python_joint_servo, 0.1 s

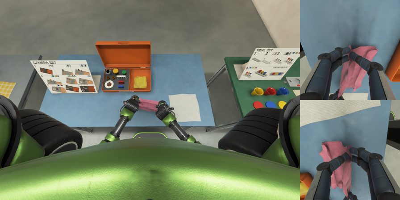R joints -37 -22 105 -32 -55 -126, 340 -88 53, 2 0 -100, -100 9 -2, 0, tips 0 -7 143, 12 7 145, -12 6 145. L joints -25 -19 103 -20 -47 -149, 380 111 54, 2 -1 -100, 100 -5 2, 0, tips 0 7 143, 12 -7 145, -12 -7 145. Torso joints 823. Base. Head 0 69. Camera 87 0 953, 36 0 -93, 0 -100 0
right.servo_j([-0.643, -0.378, 1.832, -0.562, -0.961, -2.198])
right.gripper.move(0.000)
right.move_thumb(0.000, -0.007, 0.143)
right.move_index(0.012, 0.007, 0.145)
right.move_middle(-0.012, 0.006, 0.145)
left.servo_j([-0.438, -0.335, 1.803, -0.345, -0.819, -2.597])
left.gripper.move(0.000)
left.move_thumb(0.000, 0.007, 0.143)
left.move_index(0.012, -0.007, 0.145)
left.move_middle(-0.012, -0.007, 0.145)
torso.move(0.823)
base.move(0.000, 0.000, 0.000)
head.move(0.000, 1.199)

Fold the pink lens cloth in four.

right.servo_j([-0.651, -0.386, 1.900, -0.569, -1.001, -2.216])
right.move_thumb(0.000, -0.001, 0.140)
right.move_index(0.012, 0.001, 0.143)
right.move_middle(-0.012, 0.001, 0.143)
left.servo_j([-0.439, -0.362, 1.885, -0.363, -0.862, -2.580])
left.move_thumb(0.000, -0.001, 0.140)
left.move_index(0.012, 0.000, 0.142)
left.move_middle(-0.012, -0.002, 0.143)
head.move(0.000, 1.197)
